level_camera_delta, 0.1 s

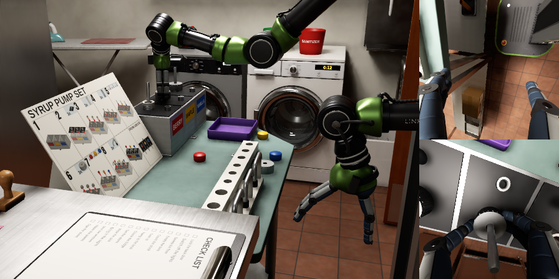R -164 385 1519, 0 100 -2, 12 -2 -99, 42, tips 0 -30 144, 12 29 146, -12 29 146. L 254 494 820, -24 97 6, 93 25 -26, 126, tips 0 75 145, 12 -74 147, -12 -74 147. Base. Camera 1340, 0 34 94, 100 1 0

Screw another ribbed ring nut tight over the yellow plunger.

R501500500502578499486t500533486i500471490m500471490 L500500500i500500500m500500500 B500500500
